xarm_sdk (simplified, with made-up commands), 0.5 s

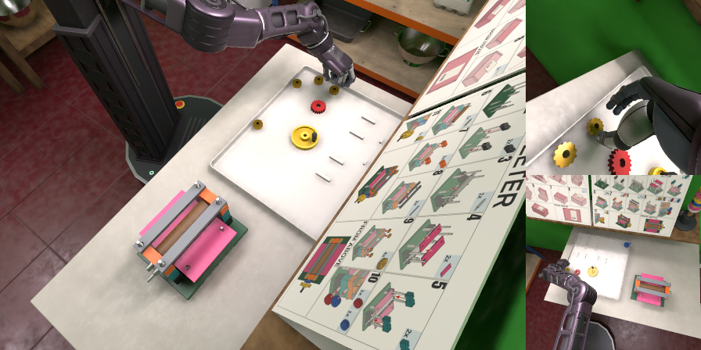R 613 -93 56, 0 0 -100, 98 -19 0, 33, tips 12 17 104, 20 62 105, 6 62 105, -8 34 55, -18 33 50. Base. Camera 602 -804 802, -14 46 -88, 98 21 -4
arm.set_servo_cartesian([613.3, -92.7, 55.6, -179.8, -0.1, 79.1])
arm.set_gripper_position(348)
arm.move_thumb(12.5, 16.8, 104.4)
arm.move_index(20.3, 62.3, 105.4)
arm.move_middle(5.5, 62.4, 105.2)
arm.move_ring(-8.2, 33.9, 55.2)
arm.move_little(-17.7, 32.9, 49.9)
base.move(0.0, 0.0, 0.0)

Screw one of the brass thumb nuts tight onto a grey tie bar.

arm.set_servo_cartesian([613.0, -92.1, 18.1, -179.8, 0.0, 79.1])
arm.set_gripper_position(349)
arm.move_thumb(12.4, 16.9, 104.4)
arm.move_index(20.2, 62.7, 105.4)
arm.move_middle(5.5, 62.6, 105.3)
arm.move_ring(-8.2, 33.9, 54.6)
arm.move_little(-17.9, 33.3, 49.8)
base.move(0.1, -0.2, 0.0)
